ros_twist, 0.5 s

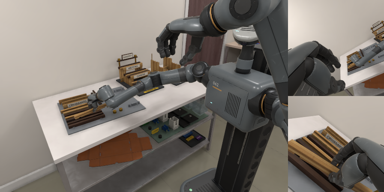R 677 -497 103, 13 -22 -97, 24 -94 25, 12, tips 17 33 123, 25 61 125, 6 61 124, -14 62 121. L 509 127 576, 5 -39 -92, -28 88 -39, 29, tips 17 -24 123, 26 -70 125, 6 -70 124, -15 -70 121. Base. Camera 802 540 728, -37 -80 -48, -90 43 -3

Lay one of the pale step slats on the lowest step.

right_twist: {linear: {x: -0.180, y: -0.119, z: 0.129}, angular: {x: 0.06, y: 0.04, z: 0.80}}
right_gripper: {position: 0.000}
right_thumb: {thumb_x: 0.000, thumb_y: 0.000, thumb_z: 0.000}
right_index: {index_x: 0.000, index_y: 0.000, index_z: 0.000}
right_middle: {middle_x: 0.000, middle_y: 0.000, middle_z: 0.000}
right_ring: {ring_x: 0.000, ring_y: 0.000, ring_z: 0.000}
left_twist: {linear: {x: 0.000, y: 0.000, z: 0.000}, angular: {x: 0.00, y: 0.00, z: 0.00}}
left_gripper: {position: 0.029}
left_thumb: {thumb_x: 0.000, thumb_y: 0.000, thumb_z: 0.000}
left_index: {index_x: 0.000, index_y: 0.000, index_z: 0.000}
left_middle: {middle_x: 0.000, middle_y: 0.000, middle_z: 0.000}
left_ring: {ring_x: 0.000, ring_y: 0.000, ring_z: 0.000}
cmd_vel: {linear: {x: 0.000, y: 0.000}, angular: {z: -0.002}}
